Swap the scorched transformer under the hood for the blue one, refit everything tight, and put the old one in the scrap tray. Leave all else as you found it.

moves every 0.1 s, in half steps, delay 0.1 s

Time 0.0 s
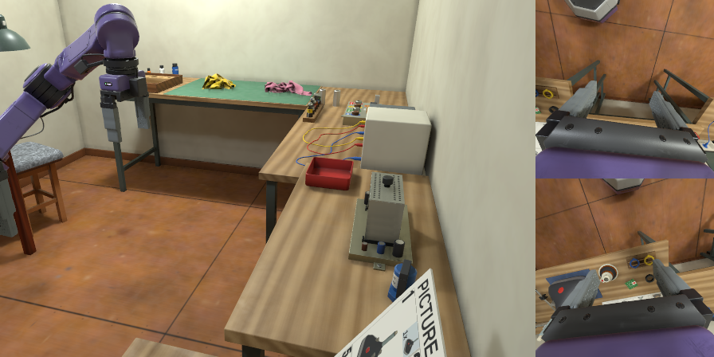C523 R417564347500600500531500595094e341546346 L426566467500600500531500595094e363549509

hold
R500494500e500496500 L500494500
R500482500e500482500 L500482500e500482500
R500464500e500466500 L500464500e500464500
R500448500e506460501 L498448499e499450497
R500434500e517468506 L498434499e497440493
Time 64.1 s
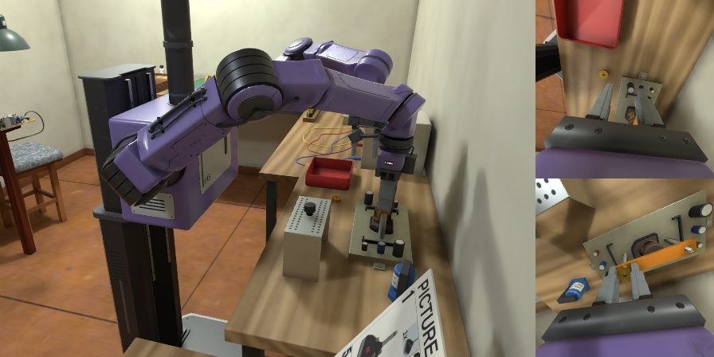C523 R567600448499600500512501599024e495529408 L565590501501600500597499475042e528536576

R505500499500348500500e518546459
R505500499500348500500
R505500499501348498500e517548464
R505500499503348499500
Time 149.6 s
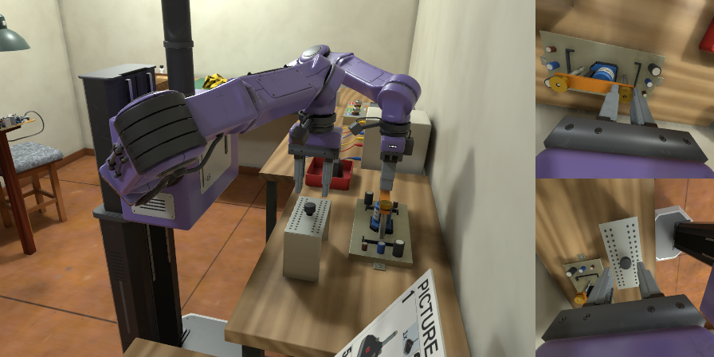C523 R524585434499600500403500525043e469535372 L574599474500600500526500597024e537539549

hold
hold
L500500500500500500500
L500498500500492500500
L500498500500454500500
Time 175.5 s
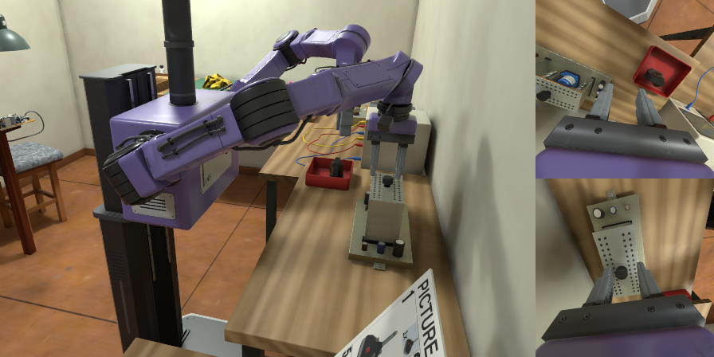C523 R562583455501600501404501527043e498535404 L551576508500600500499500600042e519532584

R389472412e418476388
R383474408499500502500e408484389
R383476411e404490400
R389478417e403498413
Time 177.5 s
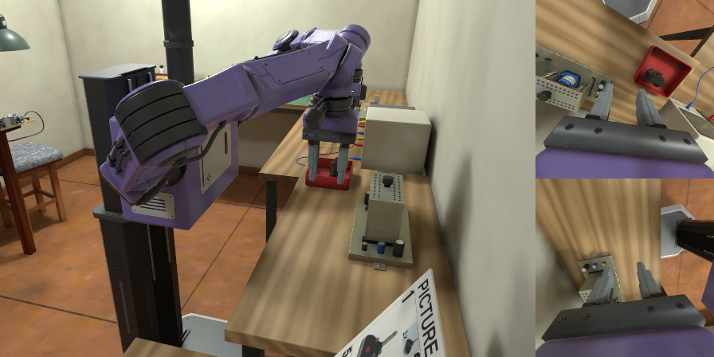C523 R530576430500600501404500527043e469533374 L551576507500600500499500600042e519532584

done
